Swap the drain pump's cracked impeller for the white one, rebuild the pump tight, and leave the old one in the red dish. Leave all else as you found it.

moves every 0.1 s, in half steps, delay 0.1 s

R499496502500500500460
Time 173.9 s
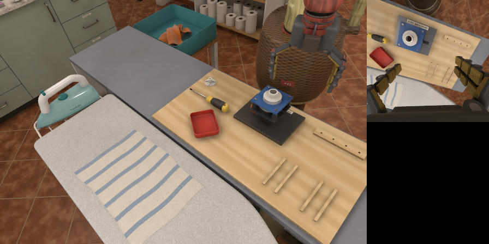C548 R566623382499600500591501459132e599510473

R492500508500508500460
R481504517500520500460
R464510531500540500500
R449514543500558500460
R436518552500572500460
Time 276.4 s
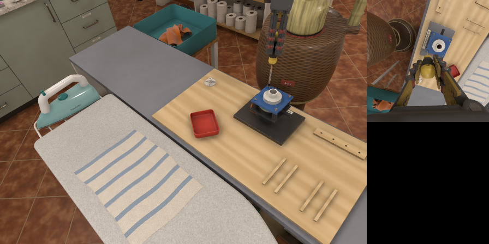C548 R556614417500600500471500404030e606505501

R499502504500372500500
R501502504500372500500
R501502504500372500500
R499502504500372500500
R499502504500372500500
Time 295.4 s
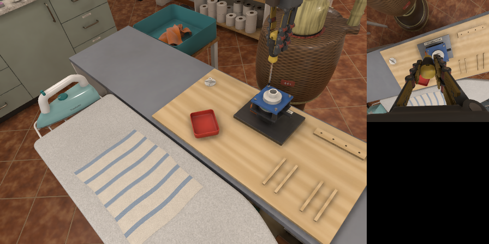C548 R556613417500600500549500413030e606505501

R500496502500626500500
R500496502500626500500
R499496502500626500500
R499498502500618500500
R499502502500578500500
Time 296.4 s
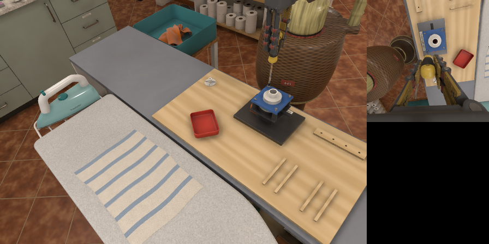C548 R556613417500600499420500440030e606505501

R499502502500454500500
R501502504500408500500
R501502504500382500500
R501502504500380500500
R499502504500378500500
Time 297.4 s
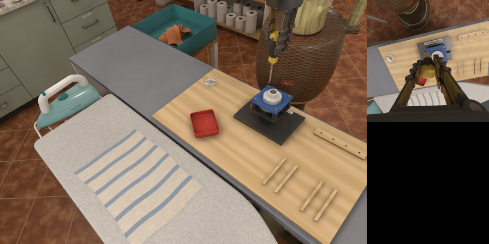C548 R556613417500600500556500417030e606505501

R499502504498380500500
R499502504498378500500
R499502504500378500500
R499502504500378500500
R499502504500378500500
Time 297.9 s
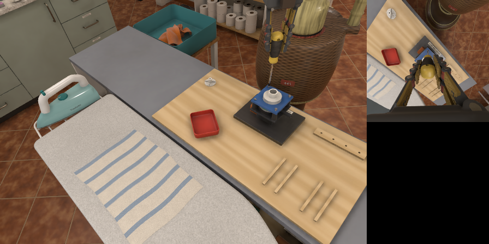C548 R556613417500600500600500506030e606505501

R499502504498378500500
R501502504498380500500
R501502504499380502500
R500502502500378502500
R499502502500378500500
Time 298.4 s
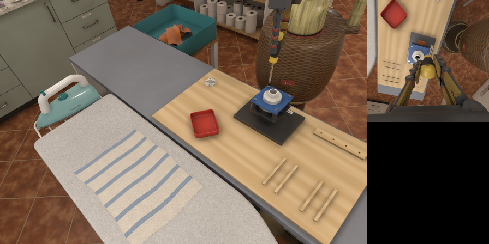C548 R556613417500600500547500588030e606505501

R499502502500378500500
R499502504498386500500
R501502504498424500500
hold
R501502504500492500500
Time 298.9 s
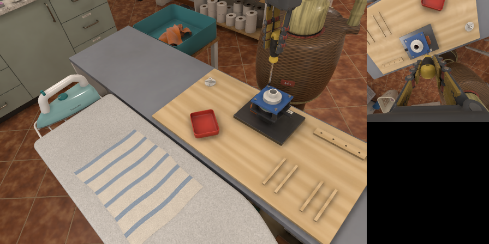C548 R556613417500600500457500590030e606505501

hold
hold
R501494504500494500500
R501488504500490500500
R499482502500496500500
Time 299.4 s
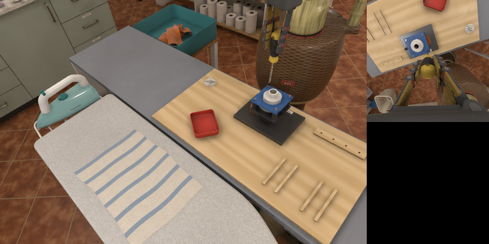C548 R556613417500600500454500589030e606505501

R499484502500514500500
R499490502500554500500
R501494504500594500500
R499492502502616500500
R496490501502620500500
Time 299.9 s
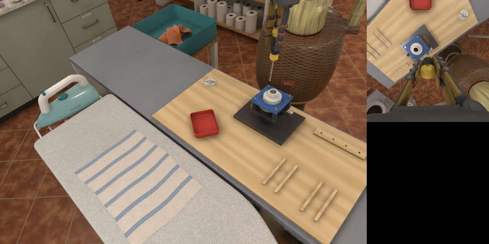C548 R556611417500600500483500599030e607505502

R493490496502620500500
R492490494500620500500
R490490492500622502500
R490492492500622502500
R487496491500622500500
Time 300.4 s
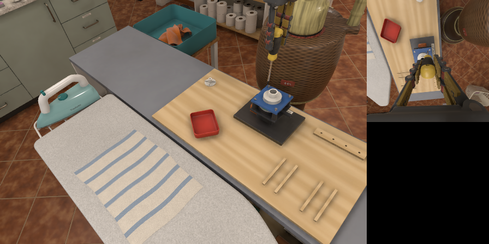C548 R554609416500600500577500564030e606505500

R487498487500620500500
R484498485500620500500
R484498485500620500500
R482498486500622500500
R482498486500622500500
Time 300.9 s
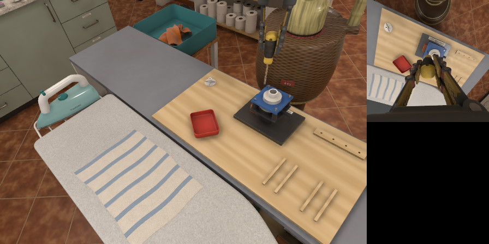C548 R551609411500600500590500456030e603505496

R482498486500622500500
R484498485500622500500
R485498487500620500500
R485498487500620500500
R485498487500622500500
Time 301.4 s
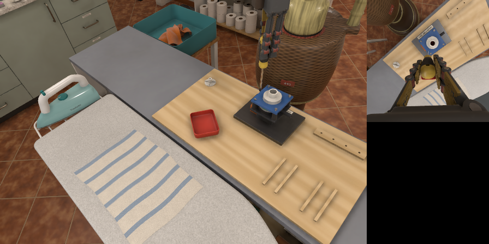C548 R547610408500600500517500401030e600506492

R485498489500622500500
R487498491500622500500
R490498492500620500500
R493496496500620502500
R493496498500622502500
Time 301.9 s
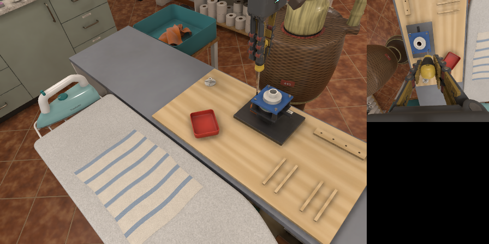C548 R543610404500600500423500437030e597508488

R496496499500622500500
R498496500500614500500
R499496502500574500500
R500496502500532500500
hold
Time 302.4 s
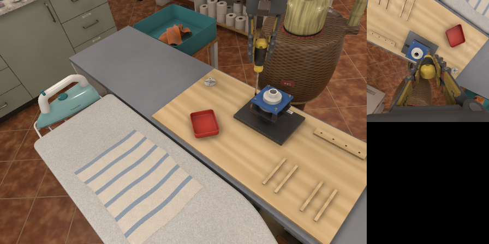C548 R542610403500600500404500527030e597508488

hold
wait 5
R502506501
R502512501502500500500
R501516504
R499512502
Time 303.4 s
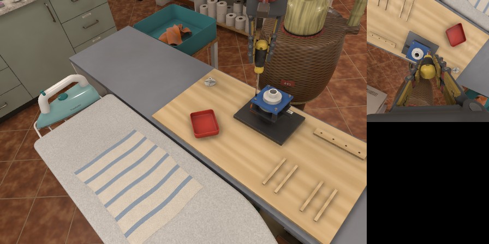C548 R543611403500600500404500528030e596508487

R499512504
R501510504498492500500
R501506504498452500500
R502504501500406500500
R502504501500380500500
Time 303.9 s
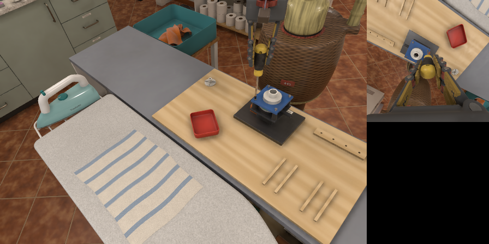C548 R542614403500600500401500516030e596508486

R500504502500374498500
R501504504500374498500
R501504504500372498500
R503504503498372499500
R501502504500380498500
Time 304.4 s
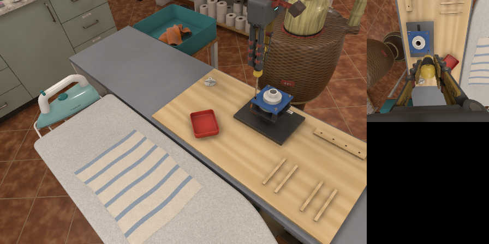C548 R542614403500600500437500422030e596509486

R501502504500422498500
R501502504500466500500
hold
hold
hold
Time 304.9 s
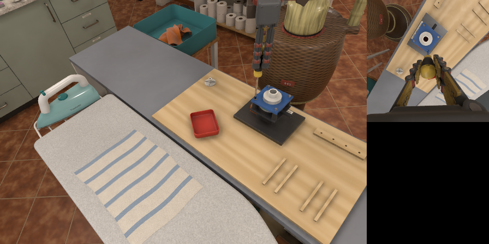C548 R543614403500600500489500401030e596509486

R501502504500452498500
R501502504500402498500
R503502503500374498500
R503502503500372500500
R503502503500372498500
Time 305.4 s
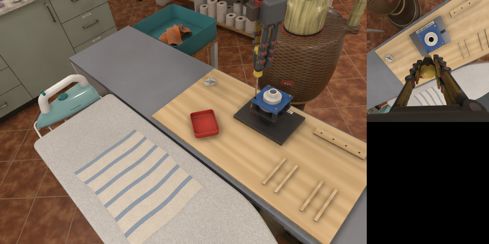C548 R543614403500600500541500409030e596509486

R501502504500372498500
R501502504500372498500
R503502503500372498500
R503502503500372498500
R503502503500372498500
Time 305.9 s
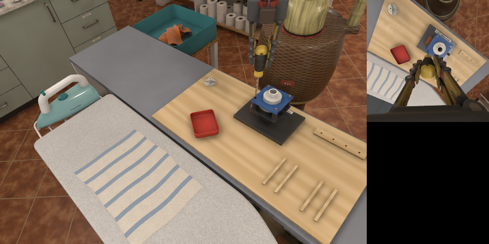C548 R543614403500600500600500495030e596509486

R503502505500372498500
R501502506500372498500
R501502506500372498500
R501502504500372498500
R501502504500372498500
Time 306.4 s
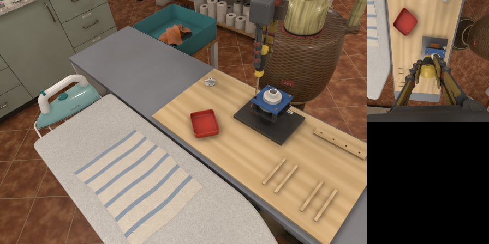C548 R543614404499600500550500587030e596508487

R501502504500372498500
R501502504500372498500
R503500503500380500500
R503496503500422500500
R503492503500474500500
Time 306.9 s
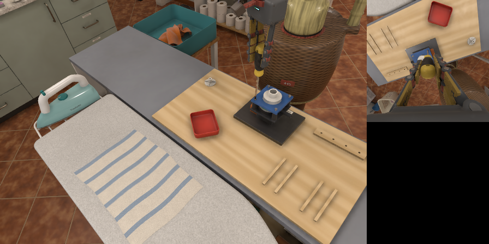C548 R542614404500600500447500585030e596508487

R501492504501542498500
R501492504501592498500
R501494504502620500500
R501496504500624500500
R502496501500626502500
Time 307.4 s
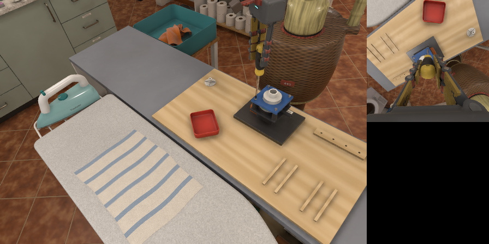C548 R543613404500600500472500596030e596508487

R500496502502626500500
R500496502502626500500
R500498500500626500500
R500498500500626502500
R500496502502626500500
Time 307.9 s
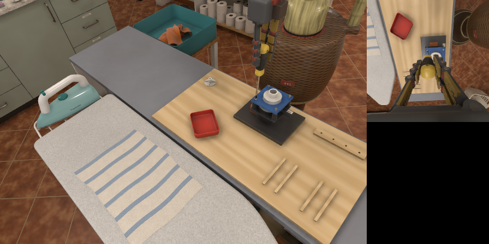C548 R543613404500600500579500561030e596508487

R500496502502626500500
R499496502500626500500
R499498502500626502500
R500496502500626500500
R500496502502626500500
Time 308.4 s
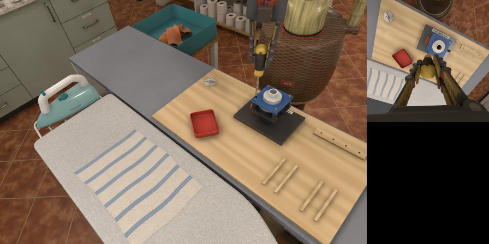C548 R543613403500600500591500458030e596508487

R499496502502626500500
R499498502500626500500
R499496502500626502500
R501496504500626502500
R501496504500626500500
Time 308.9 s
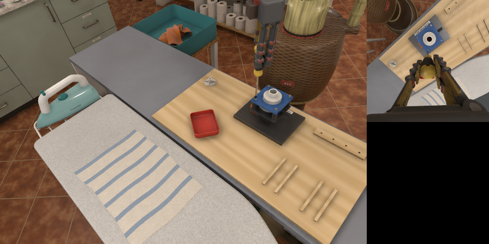C548 R543613403500600500505500400030e596508486

R501498504500626500500
R499498504500618500500
R499502502500576500500
R499506502500532500500
R500508502
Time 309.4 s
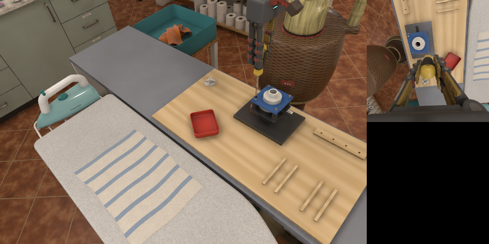C548 R543613404500600500422500437030e596508487

hold
hold
R501500504
R503492503
R501490504
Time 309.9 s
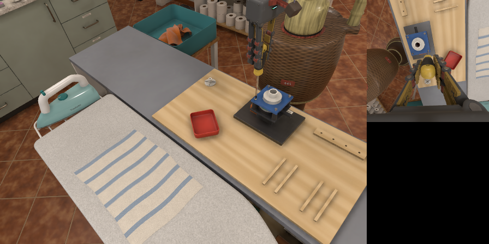C548 R543613403500600500418500442030e596509486

hold
R499496502
R499502502
R499508502
R500510502
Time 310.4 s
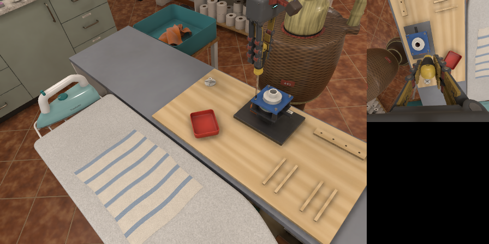C548 R543613403500600500419500442030e596508487

hold
hold
hold
R501502504500452498500
R500502502500404498500
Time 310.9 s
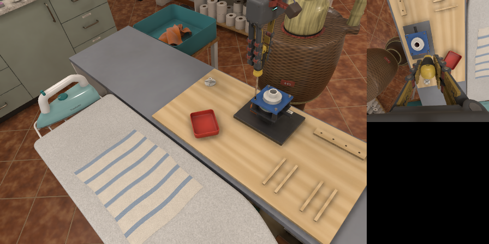C548 R542614403500600500419500442030e596509486

R502502501500376498500
R502502501500374500500
R503502503500374498500
R503502503500374498500
R503502503500372498500
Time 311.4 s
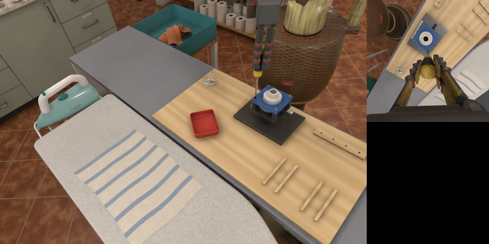C548 R543614403499600500500500400030e596509486

R503502503500372498500
R503502503500372498500
R503502503500374498500
R503502503500372498500
R501502506500372498500
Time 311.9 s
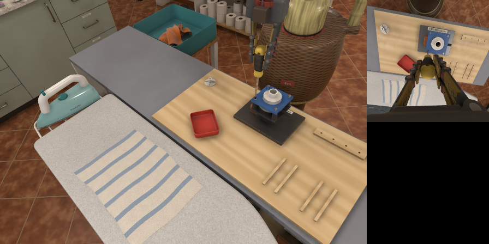C548 R543614403499600500589501454030e596509486

R501502506500372498500
R501502506500374498500
R503502503501374498500
R501502504501374498500
R501502504500372498500
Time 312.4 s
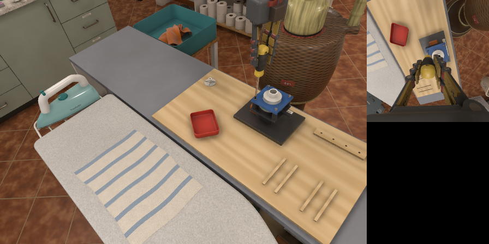C548 R543614403500600500582501557030e596508487

R501502506500372498500
R501502506500372500500
R501502504500374500500
R501502504500374500500
R501500504500380498500
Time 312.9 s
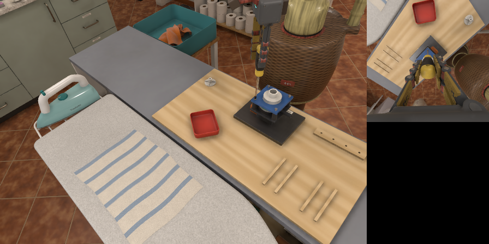C548 R543614404500600500488500599030e596509487

R501496504500420498500
R501492504500474500500
R503490503500542500500
R503492503502592500500
R501494504502620500500
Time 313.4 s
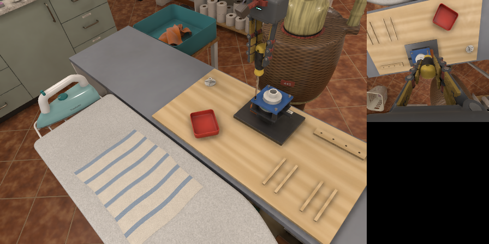C548 R543613404500600500446500584030e597508487

R500498502502624500500
R500496502500626500500
R500496502500626502500
R500496502500626502500
R500498502502624500500
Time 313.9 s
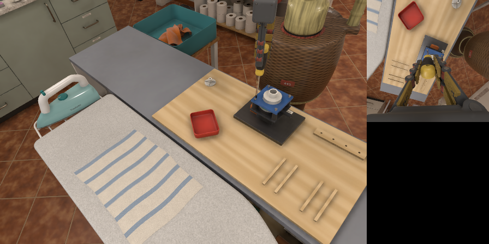C548 R543613404500600500537500593030e596508487

R500498502500626500500
R500496500500626500500
R500496500500626500500
R500496502502626500500
R499498502502626500500
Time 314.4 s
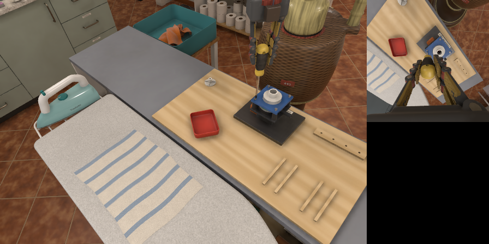C548 R543613403500600500600500500030e596508487

R499498502500626502500
R499496502500626502500
R500496502500626500500
R500496502500626500500
R499498502500626500500
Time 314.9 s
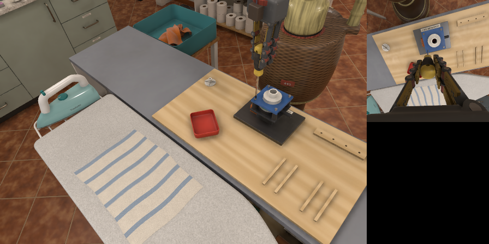C548 R543613403500600500555501417030e596508487

R499496504500626500500
R499496504500626500500
R499496504502626500500
R501498504502618500500
R500502502500578500500
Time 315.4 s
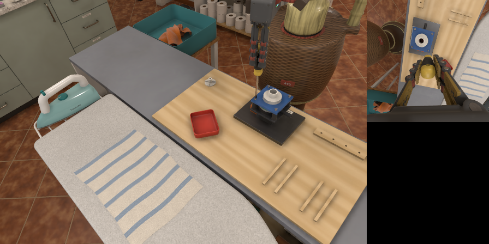C548 R543613404500600500442500418030e596508487

R500506502
hold
hold
R501498504
R503492503
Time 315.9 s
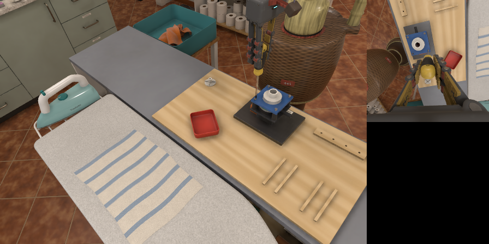C548 R543613404500600500418500443030e596509486

R503490503
R500490502500500500500
R499496502
R499502502
R499508502
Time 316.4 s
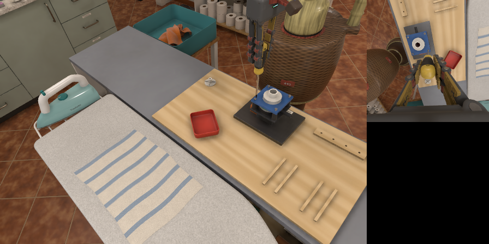C548 R543612404500600500418500443030e596508487

R499508502
R500508502
hold
R500508502
hold
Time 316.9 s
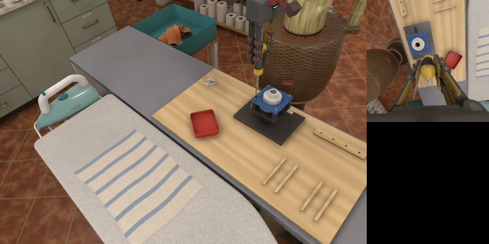C548 R543613404500600500418500443030e596509486

hold
R501500504
R503492505
R503490503
R500492502
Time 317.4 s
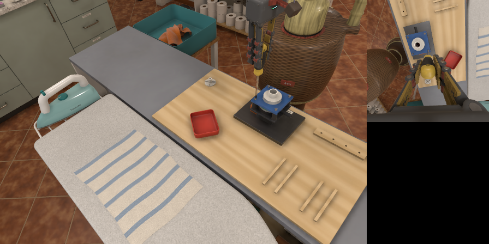C548 R543613404500600500418501443030e596509487

R499496502
R499502502
R499506502
R499510504500492500500
R501508504500452500500
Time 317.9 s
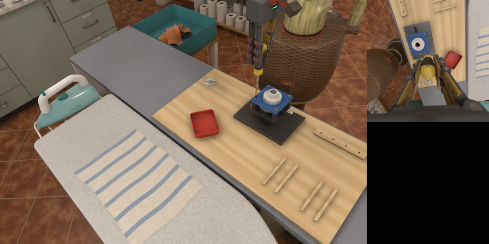C548 R543613403500600500418500443030e596509486

R500508502498408500500
R500508502500380500500
R500508500500374500500
R500508502498372500500
R502508501498372499500
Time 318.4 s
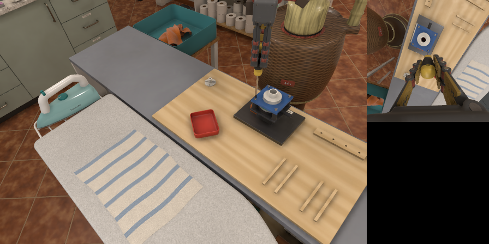C548 R543613403500600501478501403030e596509486

R503508503498372499500
R502508501498382499500
R503508503498422499500
R502508501500466498500
hold
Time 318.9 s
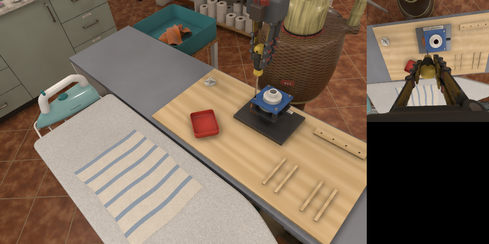C548 R543613403499600501568501427030e596509486

hold
hold
R499500506
R499492506497508497500
R499492506498548499500
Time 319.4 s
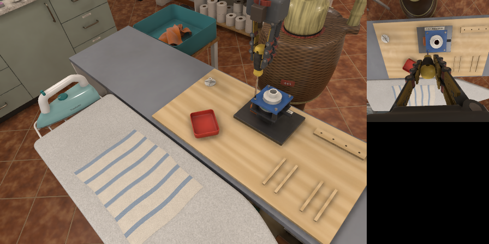C548 R543613403499600501570501429030e596509486

R499490504500594500500
R501494504502620501500
R501494504502624500500
R501498504500624500500
R499496504500626500500
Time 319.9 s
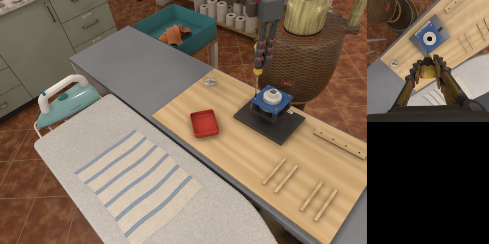C548 R542612404500600501504501400030e596508487

R499496504500626502500
R499496502500618502500
R500500502500576500500
R500502502500532500500
R500506502500506500500
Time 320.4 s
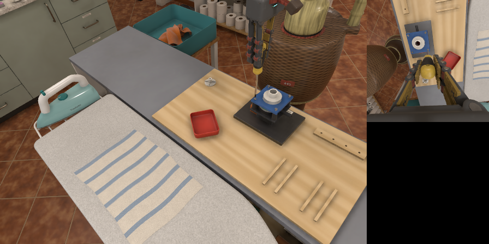C548 R542613404500600500420500440030e596508487

R500508502500492500500
R501508504500452500500
R500508502500406498500
R500508502500380498500
R500508502500374498500
